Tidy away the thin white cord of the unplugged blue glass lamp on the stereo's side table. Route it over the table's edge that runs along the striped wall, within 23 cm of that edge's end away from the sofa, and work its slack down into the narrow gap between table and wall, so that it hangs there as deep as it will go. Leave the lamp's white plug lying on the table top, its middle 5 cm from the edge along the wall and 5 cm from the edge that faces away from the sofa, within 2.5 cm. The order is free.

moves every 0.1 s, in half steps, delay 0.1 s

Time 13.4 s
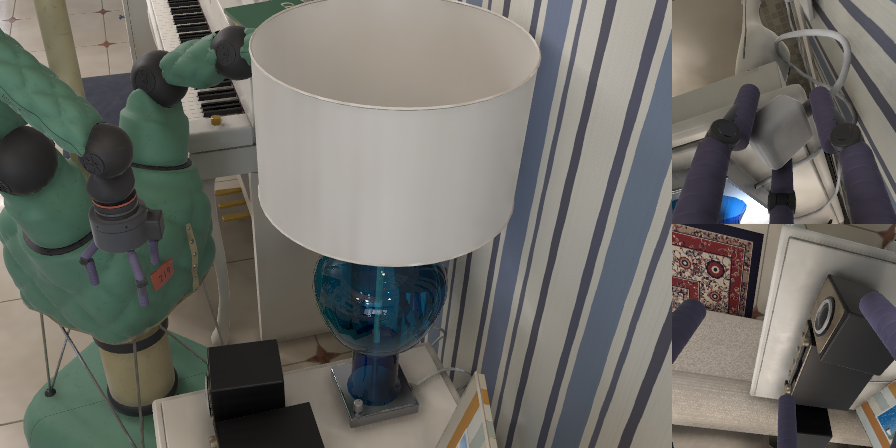C536 R424691475500600500548500588102e356578494 L548758524513597481590496543039e500632577

hold
hold
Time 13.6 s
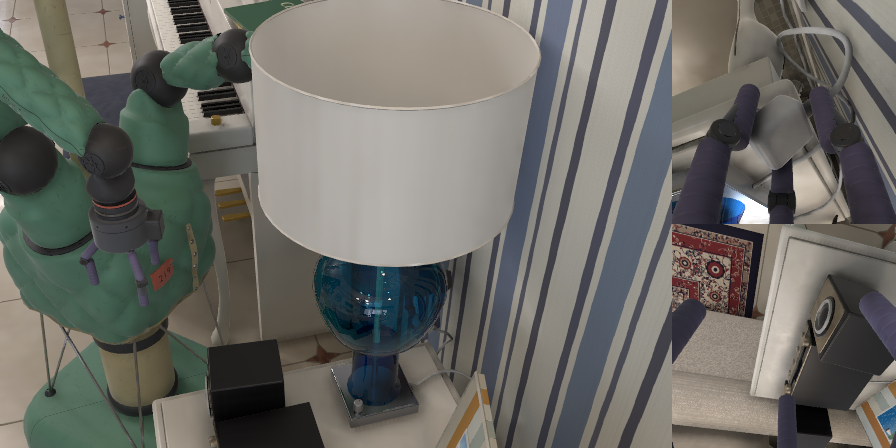C536 R424691475500600500548500588102e356578494 L550759522514597479592496539039e501634577

hold
hold
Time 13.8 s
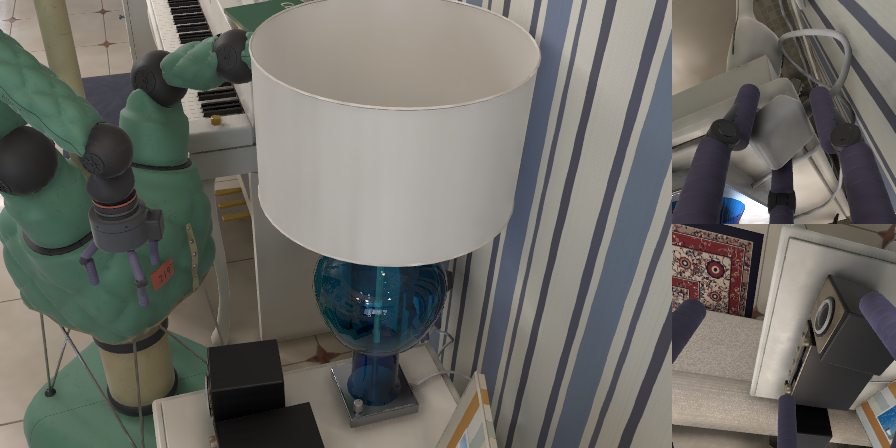C536 R424691475500600500548500588102e356578494 L550759522514597479592495539039e501634577

hold
hold
hold
hold
L498496499
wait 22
L501498492498500499500
L506498481496500500500
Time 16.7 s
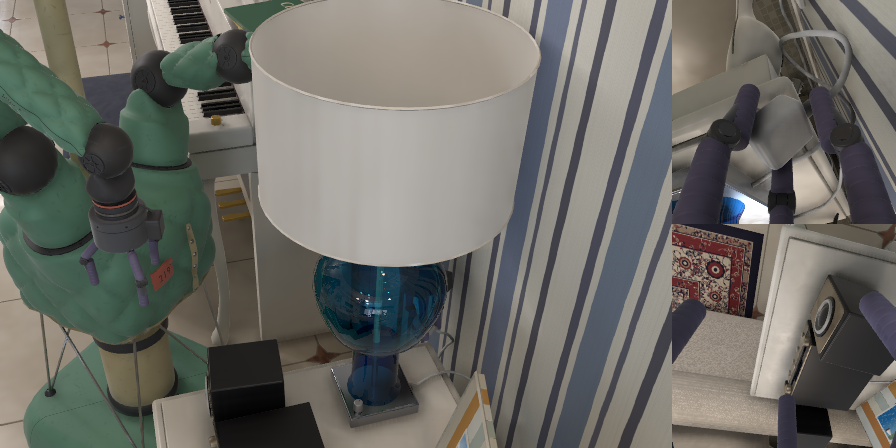C536 R424691475500600500548500588102e356578494 L550759522514597479592495539039e501634576

L512498460492502499500
L517498442487504499500
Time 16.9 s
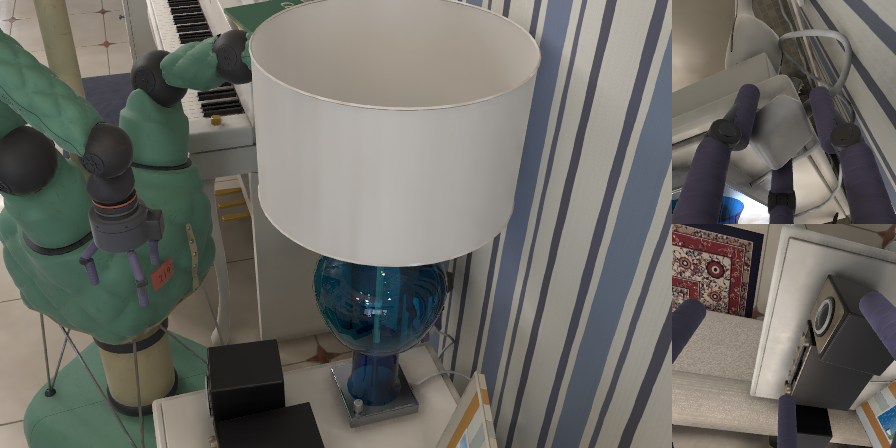C536 R424691475500600500548500588102e356578494 L551759521514597478592496539039e501635576

L522498425484504498500
L525498417479504498500
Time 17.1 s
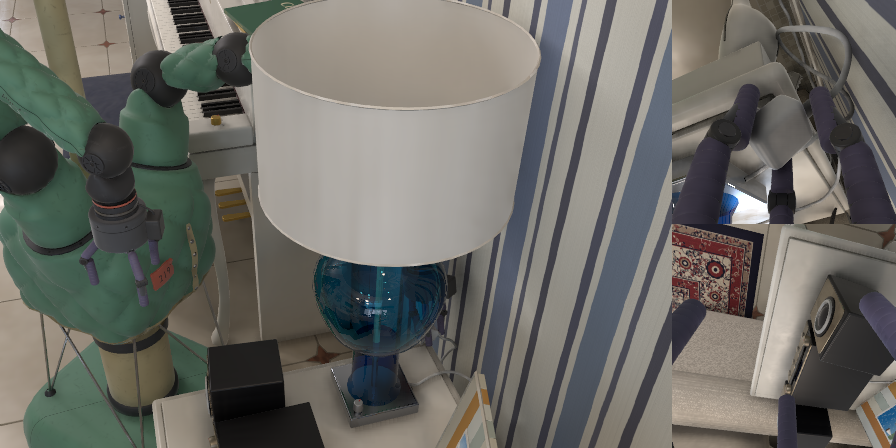C536 R424691475500600500548500588102e356578494 L552759517513596476592497538039e501637574

L526496415476502497500
L525496417473502493500
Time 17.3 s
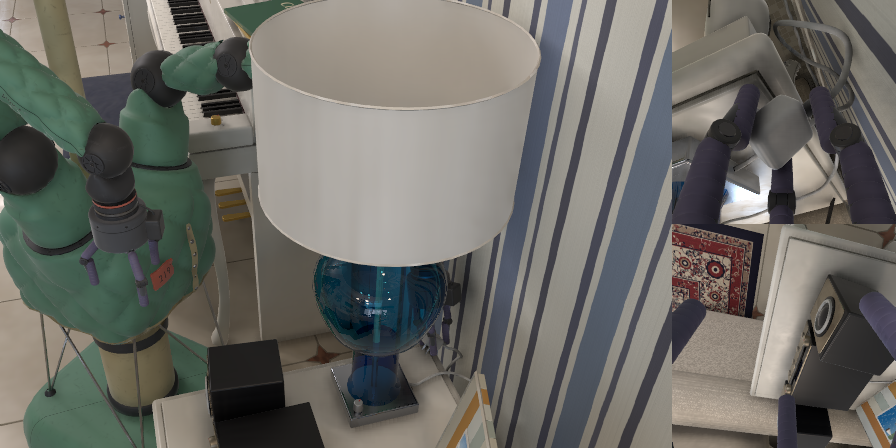C536 R424691475500600500548500588102e356578494 L554759510513595471593498537039e501640571

L524494419469502492500
L522492425470502490500
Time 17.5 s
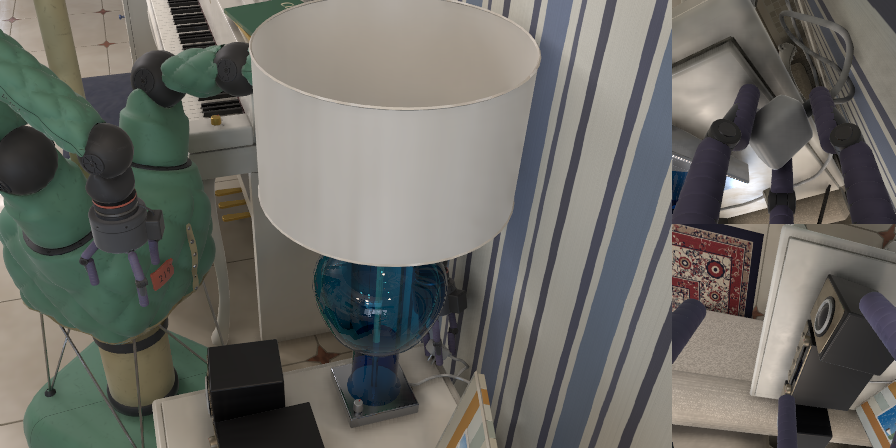C536 R424691475500600500548500588102e356578494 L556759503514592464593500537039e501643569

L518492438473500491500
L514490454479500494500
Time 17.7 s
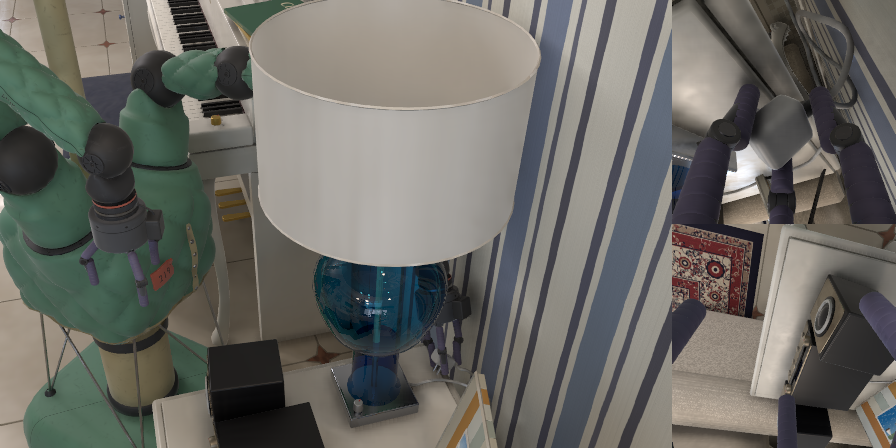C536 R424691475500600500548500588102e356578494 L558759497516589457593501536039e501646568

L507494473
L505494487493500497500
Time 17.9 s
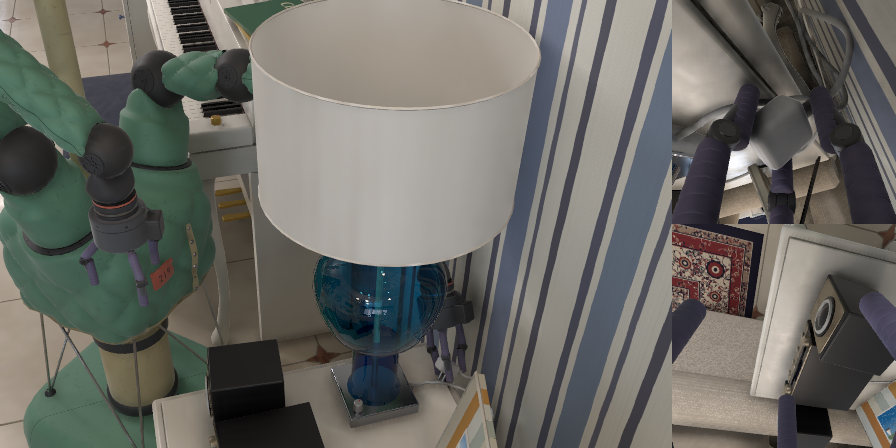C536 R424691475500600500548500588102e356578494 L559759492518586452593501536039e501648567

hold
hold
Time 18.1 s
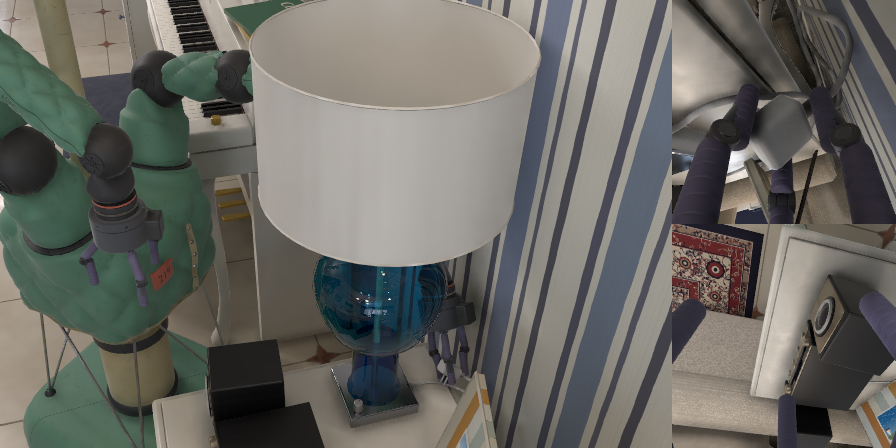C536 R424691475500600500548500588102e356578494 L560758491518584449593501536039e501649566

hold
hold
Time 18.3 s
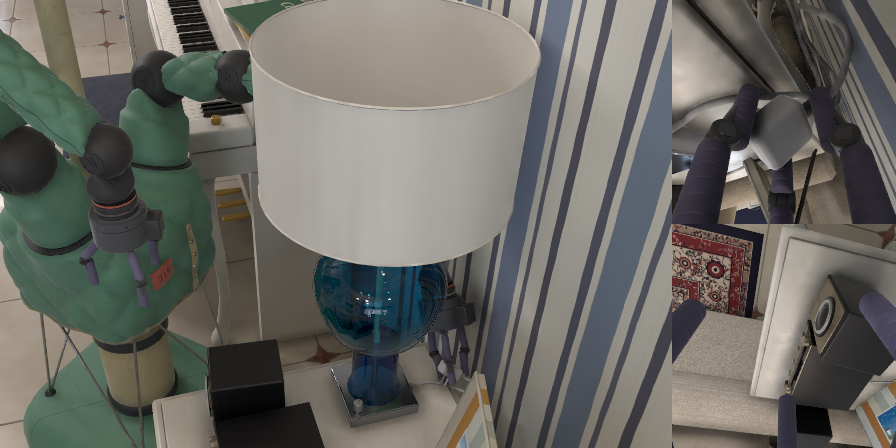C536 R424691475500600500548500588102e356578494 L560759491519584449593501536039e501649566

L497496501
hold
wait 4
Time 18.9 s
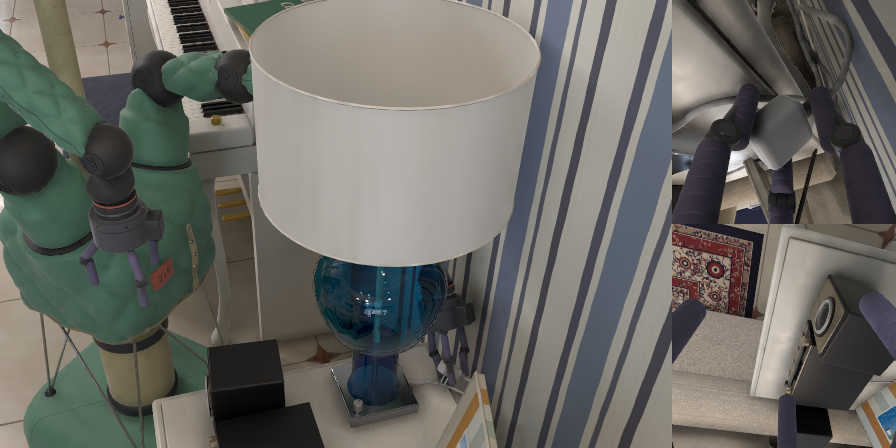C536 R424691475500600500548500588102e356578494 L560759491519584449593501536039e501649567

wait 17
L495492507501500503500
L490488515505500504500
L480482529511500511500
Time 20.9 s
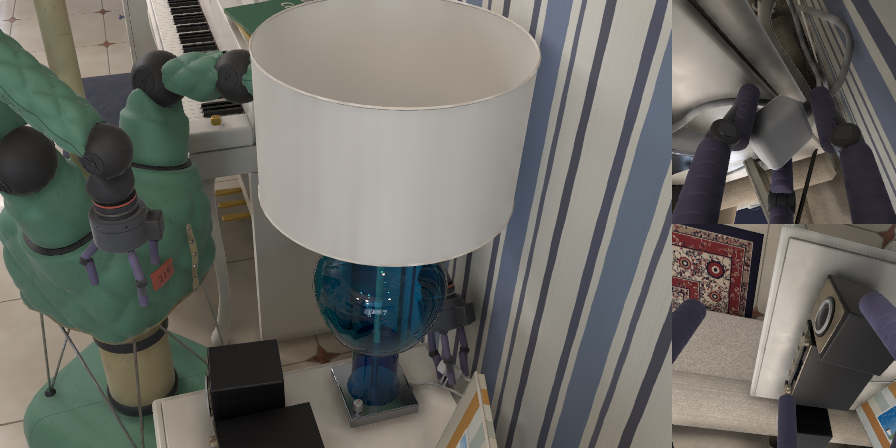C536 R424691475500600500548500588102e356578494 L559758491518584449593502536039e501648567

L469480539519498516500
L463486550527498519500
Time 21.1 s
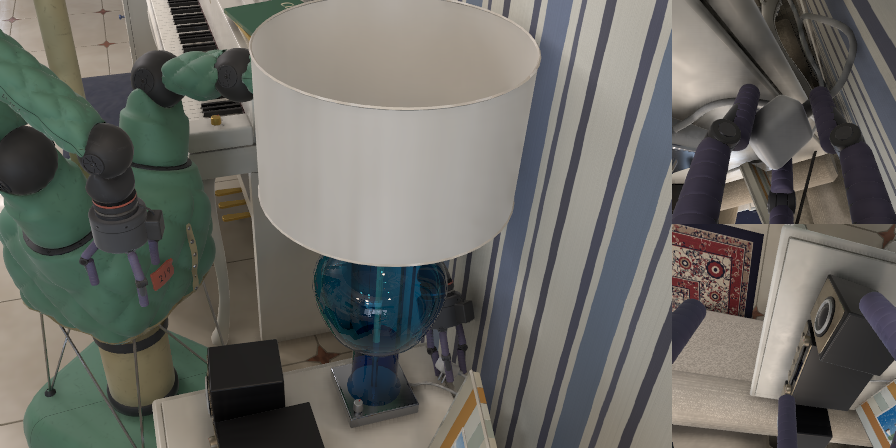C536 R424691475500600500548500588102e356578494 L558758493517586451593503536039e501647567

L460498555532496522500
L463504554533496520500
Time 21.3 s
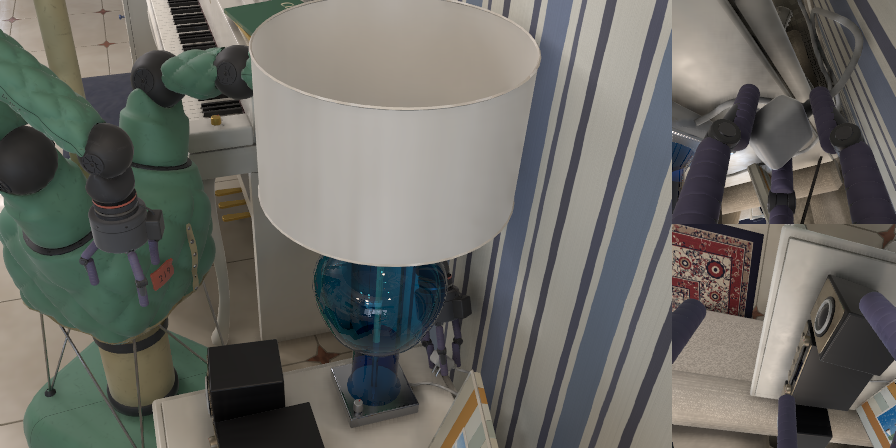C536 R424691475500600500548500588102e356578494 L555756496512589456593505537039e500644568

L465510549532496517500
L470514537523498512500
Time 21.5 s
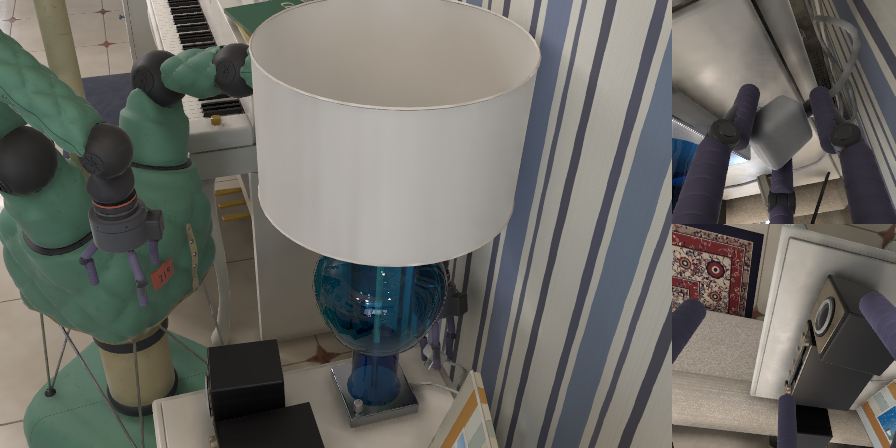C536 R424691475500600500548500588102e356578494 L552757500507593464592507538039e500642568

L474516526514498508500
L480516518507500505500
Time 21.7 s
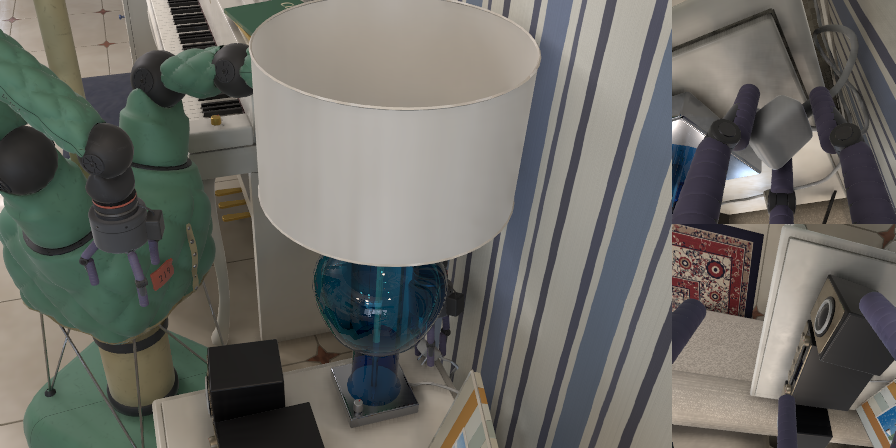C536 R424691475500600500548500588102e356578494 L550758503504596472591508540039e500642567

L485514511503500503518
L490508509
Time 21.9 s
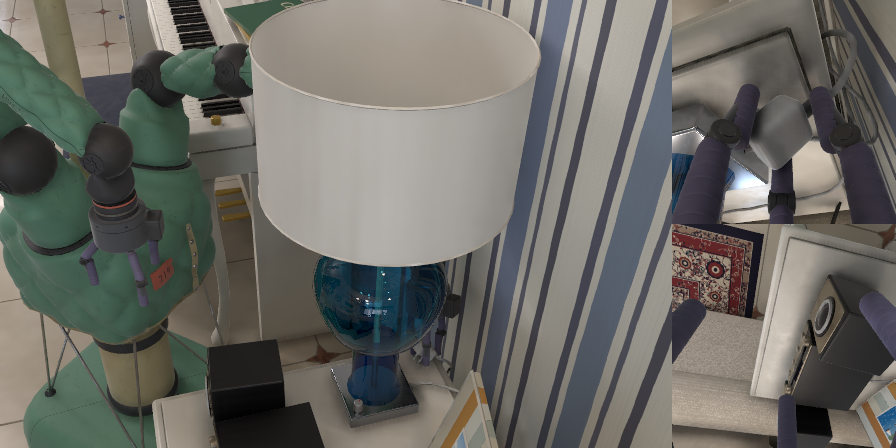C536 R424691475500600500548500588102e356578494 L548759505503597474591508540039e500642567

L494504504500500500500
L497500503
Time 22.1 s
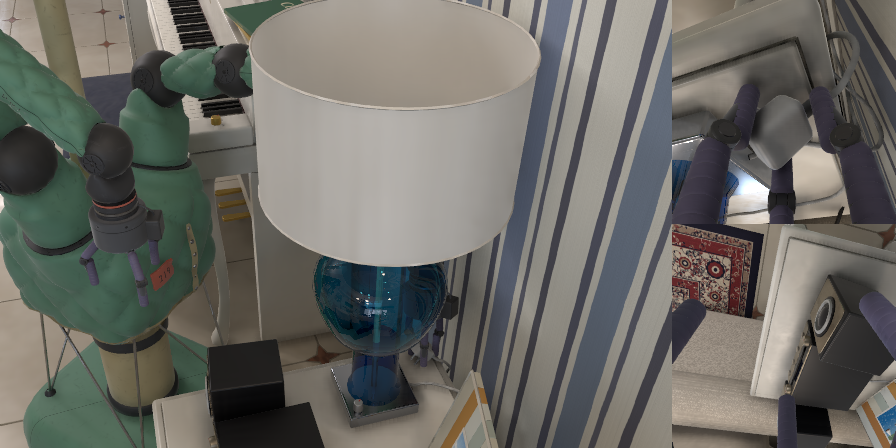C536 R424691475500600500548500588102e356578494 L548761506502597475591509540039e500643567

hold
hold
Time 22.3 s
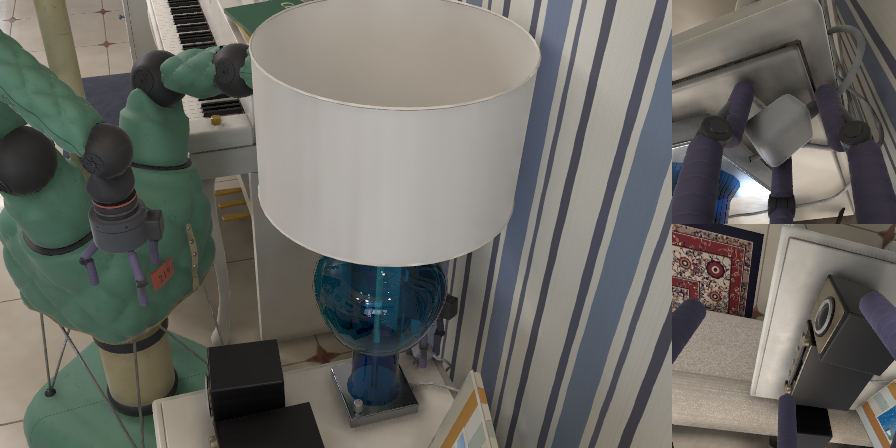C536 R424691475500600500548500588102e356578494 L547761506502597475591508540055e500643567

hold
hold
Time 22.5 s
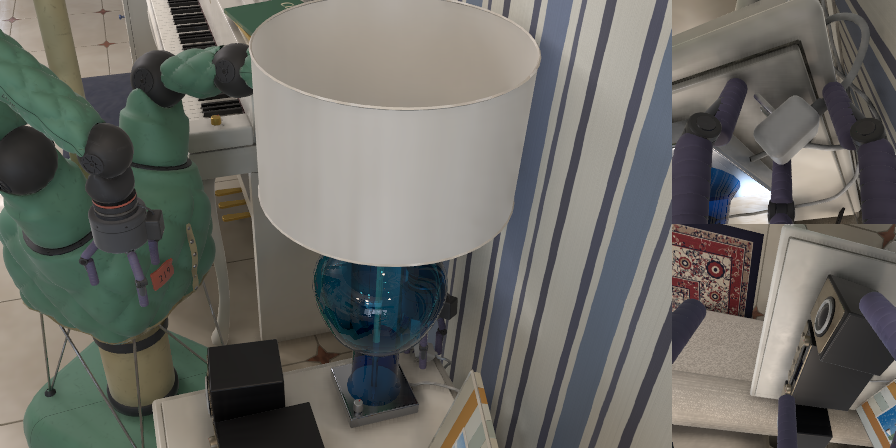C536 R424691475500600500548500588102e356578494 L547761506502597475591509540058e500643567

hold
L499490504500500500520
L498478506
L498458510
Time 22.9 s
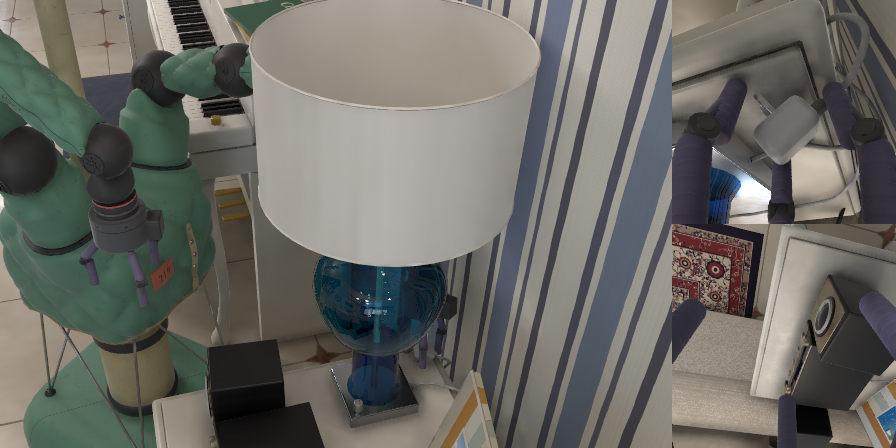C536 R424691475500600500548500588102e356578494 L547761506502597475591509540058e500643567

L498440516500500500520
L496434526
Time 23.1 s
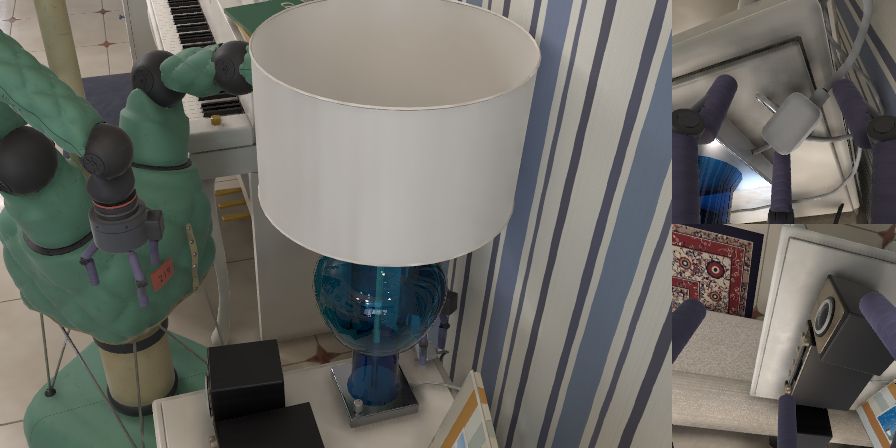C536 R424691475500600500548500588102e356578494 L547757507502597475591508540078e500641568

L493434538502498501507
L487446559504498501500
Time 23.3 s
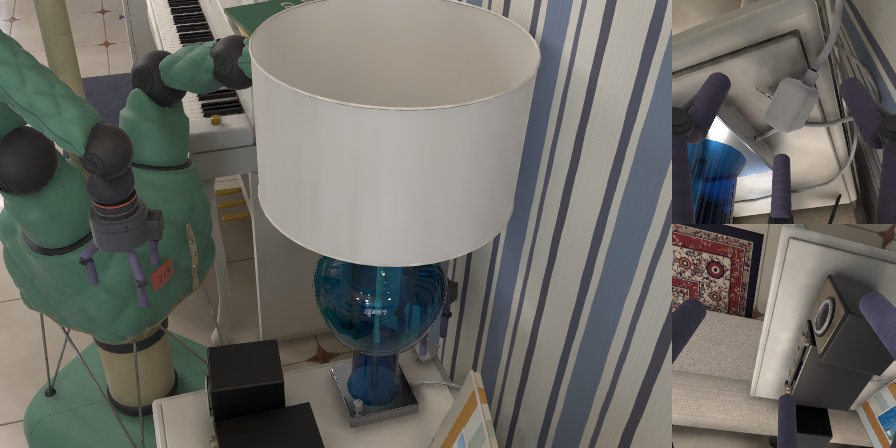C536 R424691475500600500548500588102e356578494 L547752509502597475591508540081e499636570

L482456581508496501508
L477468599510494502500
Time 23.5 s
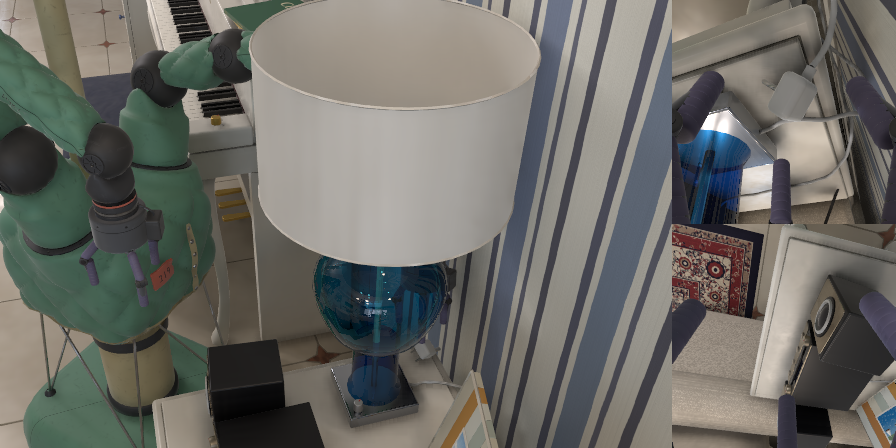C536 R424691475500600500548500588102e356578494 L546748513502597476591508541088e498631573

L477474605510492502506
L476478602509492504500
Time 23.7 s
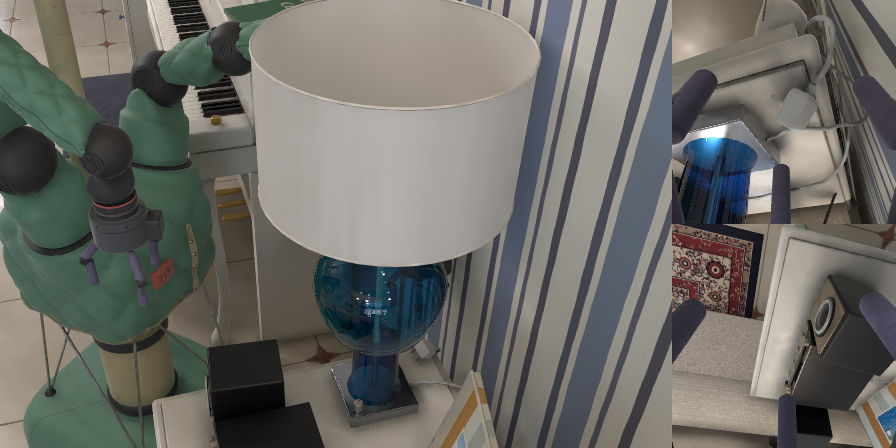C536 R424691475500600500548500588102e356578494 L544746521503598478590507543095e498626577

L478482592509494504500
L482484571507496503500
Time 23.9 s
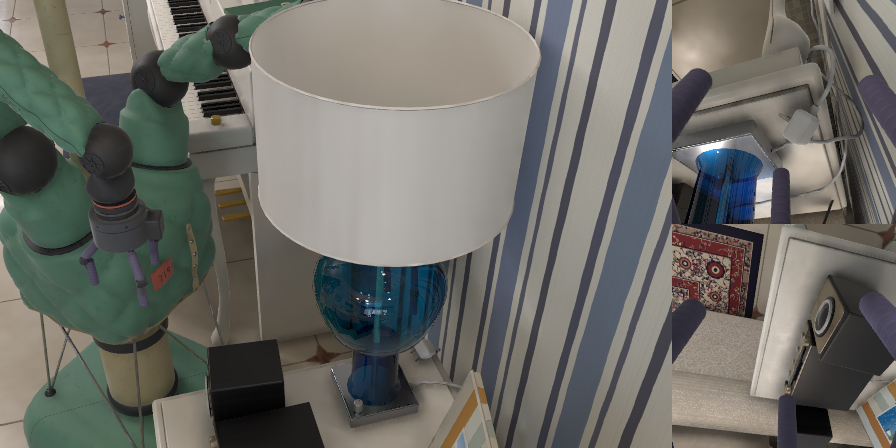C536 R424691475500600500548500588102e356578494 L542744529502598481589507545099e497622582

L487490549
L492492529504498501500
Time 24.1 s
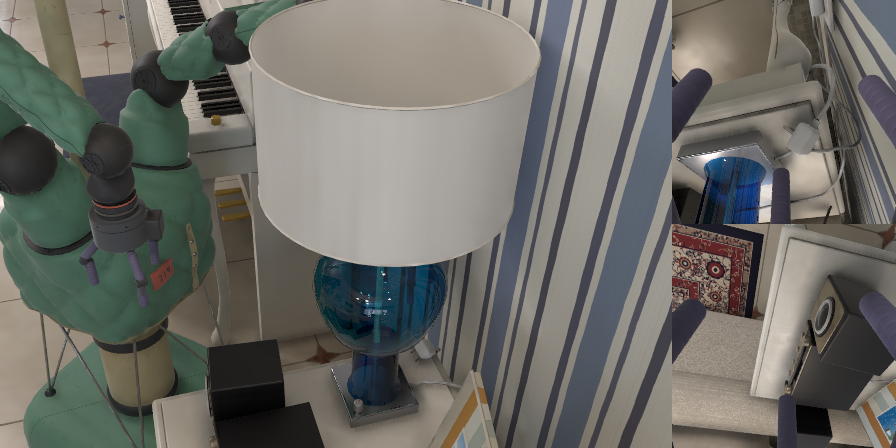C536 R424691475500600500548500588102e356578494 L541743535502598483588507546098e497619586

L497494514
hold
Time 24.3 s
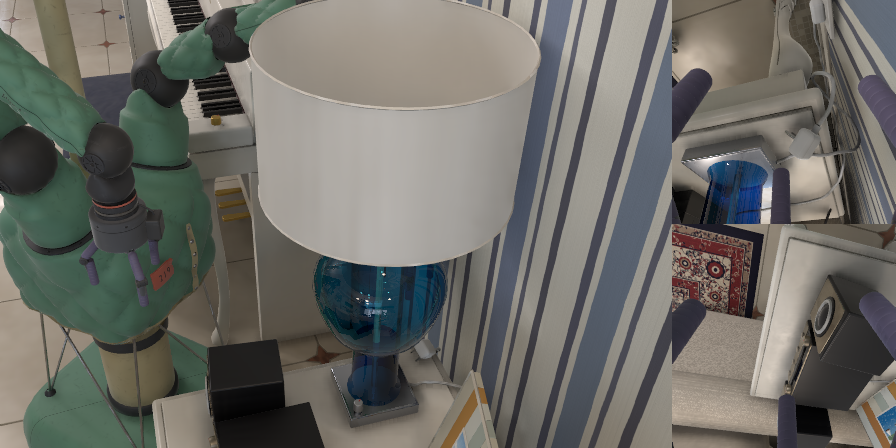C536 R424691475500600500548500588102e356578494 L541743537502599483588507547098e496618587

hold
hold
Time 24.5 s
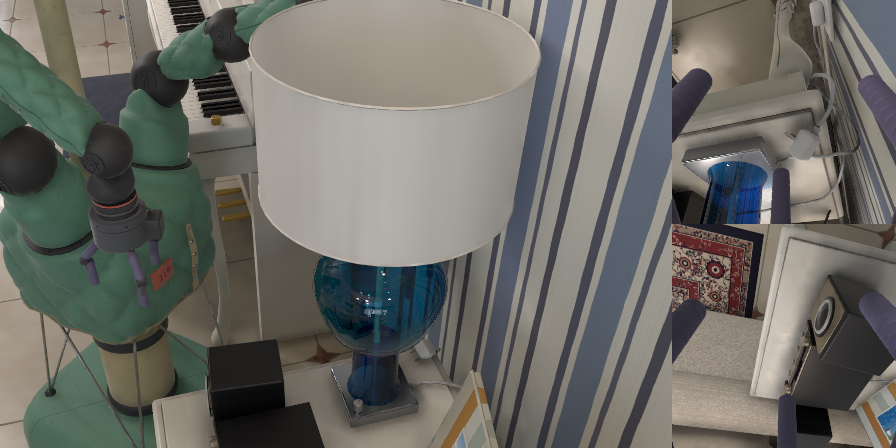C536 R424691475500600500548500588102e356578494 L541743537501599484588507547098e496618588

hold
hold
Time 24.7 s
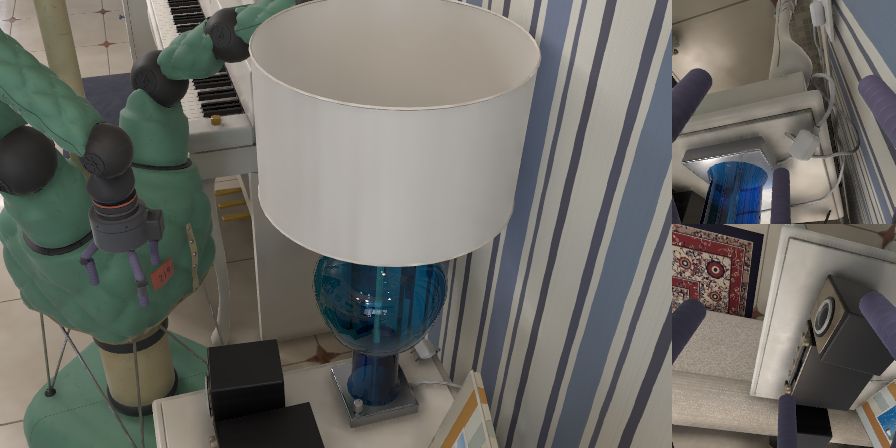C536 R424691475500600500548500588102e356578494 L541743537501599484588507547098e496618588

hold
hold
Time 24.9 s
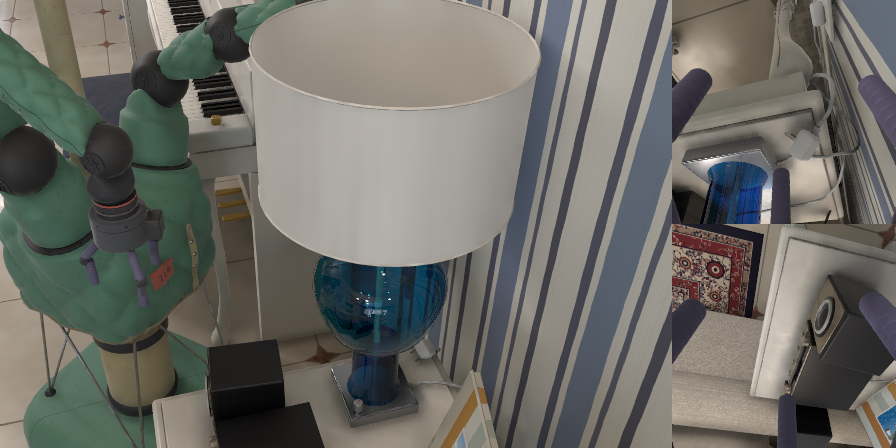C536 R424691475500600500548500588102e356578494 L541743537501599484588507547098e496618588

hold
hold
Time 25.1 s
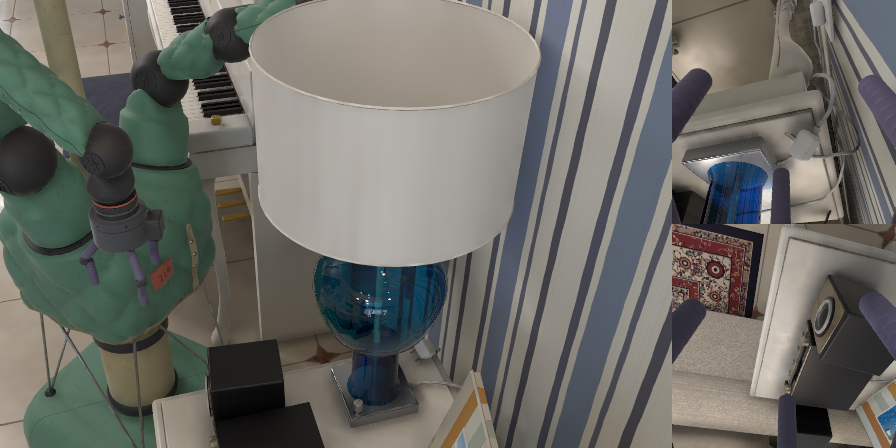C536 R424691475500600500548500588102e356578494 L541743537501599484588507547098e496618588

done
